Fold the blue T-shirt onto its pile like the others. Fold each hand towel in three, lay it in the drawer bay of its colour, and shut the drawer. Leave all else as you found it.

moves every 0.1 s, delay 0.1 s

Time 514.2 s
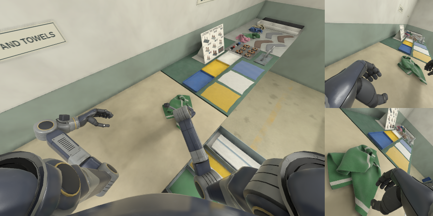C555 R533659342500600501558499582037t515521624i521573626m504573626r487573622l472575609e545633250 L424633325576565500500500400047t515484625i521422626m504422626r488422622l472420609e438632257 E500554

R500528495499503500500
R500520497
R500510499
hold
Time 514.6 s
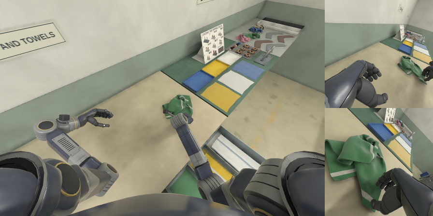C555 R533672340500600500561500579037t515521624i521573626m504573626r487573622l472575609e547634247 L424633325576565500500500400047t515484625i521422626m504422626r488422622l472420609e438632257 E500554

R501499499
hold
hold
R501501499
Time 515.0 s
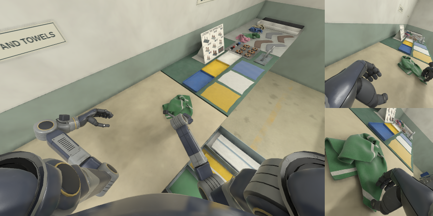C555 R533672340500600500561500579037t515521624i521573626m504573626r487573622l472575609e547634247 L424633325576565500500500400047t515484625i521422626m504422626r488422622l472420609e438632257 E500554

R500502499
R500503499
R500503500
R501503499
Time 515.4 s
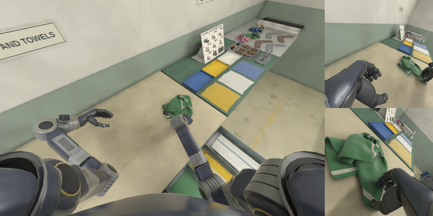C555 R533673340500600500561500579037t515521624i521573626m504573626r487573622l472575609e547634247 L424633325576565500500500400047t515484625i521422626m504422626r488422622l472420609e438632257 E500554

R501502499
R501502499
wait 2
Rt500506500i500494500m500495500r500494500l500495500
R501502499
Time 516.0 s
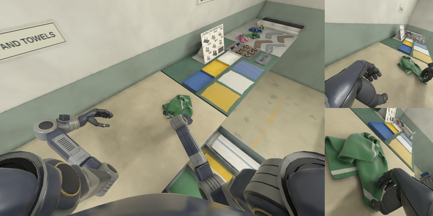C555 R533674340500600500561500579036t515521624i521572626m504572625r487572622l472574609e547634247 L424633325576565500500500400047t515484625i521422626m504422626r488422622l472420609e438632257 E500554

Ri500493500m500495500r500494500l500495500
R501503498t500505500i500495500m500495500r500496500l500495500
Rt500503499i500497499m500499500r500494500l500493500
Rt501511497i500494498m500497499r500494500l500494500
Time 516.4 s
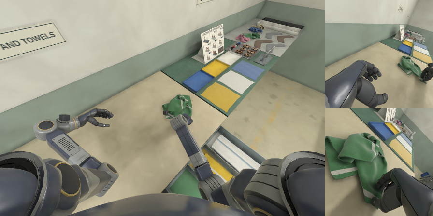C555 R533674340500600500561500579023t515528625i521565626m504566625r487565622l472567609e547634247 L424633325576565500500500400047t515484625i521422626m504422626r488422622l472420609e438632257 E500554

Rt501517495i500490497m500496498l501495500
Rt501516496m500495499
R500502499l500499500
R500503499i499495499r500498500l500499500
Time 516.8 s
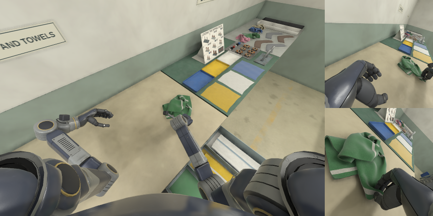C555 R533674340500600500561500579005t516540621i521558624m504562624r487559622l473561609e548634247 L424633325576565500500500400047t515484625i521422626m504422626r488422622l472420609e438632257 E500554

Rt500503499i499496499l500498500
Rt500499500i500498500r500498500
R501503498t500498501i500499500m501499501r500498500l500498500
Rt500497501
Rt499497502i500500501m500500501
Rt499497501l500499500
Rt500502500i500498500m500499500r500499500
Rt501509497i500494498m500496499r500498500l500498500
R501503498t501514495i500492497m500495499
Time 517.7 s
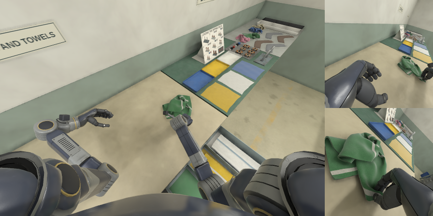C555 R533674340500600500561499579006t516538623i521557625m504560624r487555622l472557609e547634247 L424633325576565500500500400047t515484625i521422626m504422626r488422622l472420609e438632257 E500554

Rt501514495i500492497
hold
Rm500496499r500499500
Rl500499500
Rt501514495i499492498
hold
Ri499491497m501496499r500499500
R501504498m501495499l500499500
Ri500491497
Rt501515494m500495498r500499500
hold
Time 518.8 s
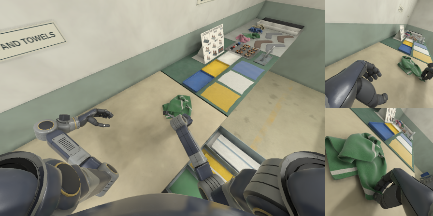C555 R533674340500600500561499579003t516539623i521555625m504558625r487552622l472554609e547634247 L424633325576565500500500400047t515484625i521422626m504422626r488422622l472420609e438632257 E500554

Rl500499500
R501502498 L504500500500500501500t500493500i500506500m500506500r500505500l500506500
R501499498 L510500502500499504500
R501494498i499491496 L519499505500498509500t500494500i500506500m500506500r500506500l500506500
R501488498 L528499508500497512500t500496499i500503499m500502499
R502485498i499491497 L532499510500496514500t501491498i500506499m500503499
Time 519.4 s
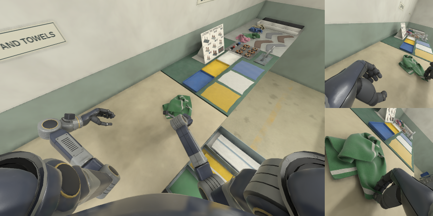C555 R533673340500600500561500579002t516539623i521555625m504557624r487552622l472553609e548634247 L428633327572570501501500400034t515478625i521428626m504428626r488427622l472426609e440633254 E500554

R503486498500499501500 L533500509500496514500t500499500i500501500m500501500
R504487498500496500500 L534501509500496513500t500502501
R508487497500493500500 L536503509499496512500
R511487495500491500500r500499500 L537504509499497512500
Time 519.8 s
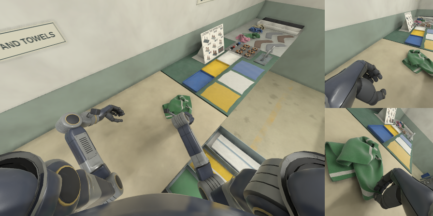C555 R534667339500600500559500581002t516539623i521555625m504556624r487552622l472553609e547634247 L441634331555583504507500400029t515474624i521431625m504430625r488429622l472428609e445634247 E500554

R514488493500490500500 L537504509499497512500t500501500
R516488494500490500500 L536504509499497511500
R518488494500490500500 L536505510499497511500
R519489494500490500500 L535506510499497511500
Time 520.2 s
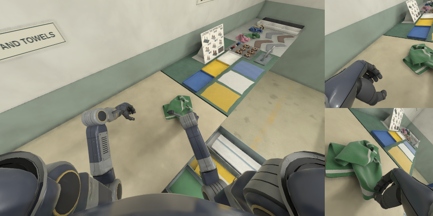C555 R539662337500600500547500588002t516539623i521555625m504556624r487551622l472553609e550634242 L457637336539592504512499401031t515476625i521430625m504430626r488429622l472428609e445634244 E500554

R518491495500490500500i499490496 L535506510499497511500
R517493495500491500500 L534507511499497511500
R516494496500491501500 L534508511499497509500
R514496496500491500500 L534510510499497508500
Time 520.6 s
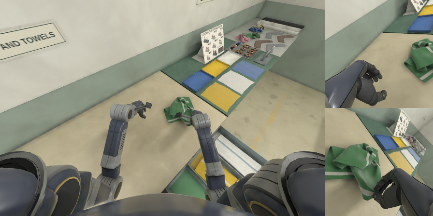C555 R547658335500600500533500594002t516539623i521555625m504556624r487551622l472553609e552633238 L472640341523597504516500401031t515476624i521430625m504430626r488429622l472428609e443633251 E500554

R513496496500492500500m500497499 L533511509499498507500
R513496496500493500500 L533512510499498506500
R512497496500493500500 L533512511499498506500
R511498496500493500500 L532513511499498506500
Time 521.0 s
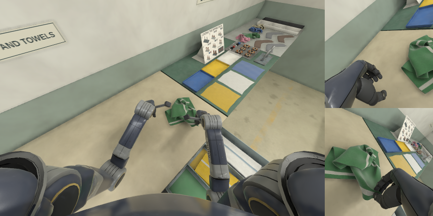C555 R553656334500600499521501598002t516539623i520555625m504556624r487551622l472553609e552633236 L487645346512599502520500402031t515476624i521430625m504430626r488429622l472428609e445632262 E500554

R511498497500493500500 L531516511499498506500
R510498498500493500500 L526515509499498505500
R507498499500495500500t500516494 L520511507499499504500
R504499499500497500500 L512506504
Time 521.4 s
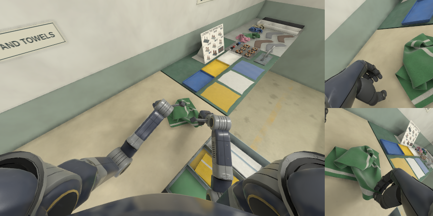C555 R558655333500600499510501600002t517539623i520555625m504556624r487551622l472553609e551633236 L500652351502600501524500403031t515476624i521430625m504430626r488429622l472428609e451628273 E500554

hold
Rm500497499 L500499499501500500500
L499499499
L499500499500500500500
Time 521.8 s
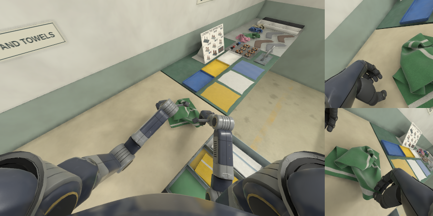C555 R559655333500600499507501600001t517539623i520556625m504556624r487551622l472553609e551633236 L503653352500600501524500403031t515476624i521430625m504430626r488429622l472428609e453627275 E500554

hold
Rl500499500
R499499499 L498500499
R498499499
hold
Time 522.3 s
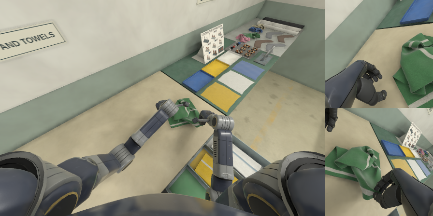C555 R559655333500600499507501600001t517539623i520556625m504556624r487551622l472553609e551633236 L503654352500600500524500403031t515476624i521430625m504430626r488429622l472428609e453627275 E500554

hold
hold
R500500499500498503500 L503500496
R500500500500496505500 L507501493
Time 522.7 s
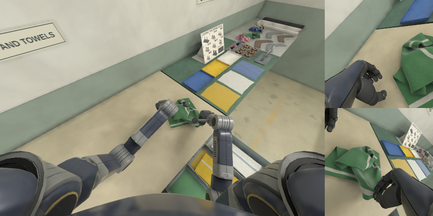C555 R559655333499600499506501600001t517539623i520556625m504556624r487551622l472552609e551633236 L503654352500600500524500403031t515476624i521430625m504430626r488429622l472428609e453627275 E500554

R501499500499493508500 L511502489
R502499499499491510500 L514504487
R502499499499491511500 L514505487
R501499500499491511500t500516494 L513506487
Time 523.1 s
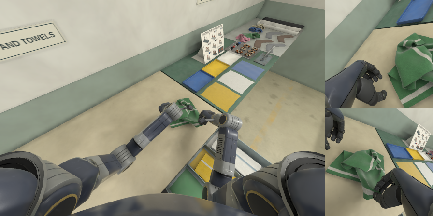C555 R559655333487599497495502600001t517539623i520556625m504555624r487551622l472552609e548634240 L508655348500600500524500403031t515476624i521430625m504430626r488429622l472428609e454627274 E500554

R500499500499491511500 L511507487
R500500500499491511500 L510508488500501500500
R501500500499491511500m501497499 L510509489
R502499500499491511500 L509510490
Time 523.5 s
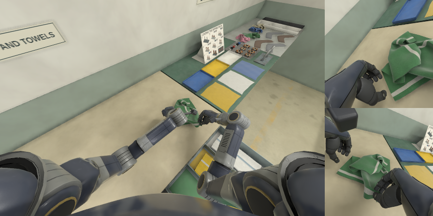C555 R559655333470595493481502598001t517539623i520556625m504555624r487551622l472552609e546634249 L513659342500600500523501403031t515476624i521430625m504430626r488429622l472428609e455628273 E500554

R501499499499492509500i500489496 L508512491
R501500499499494507500m500497499 L508513491
L506515491
R499499499r500499500 L505518491
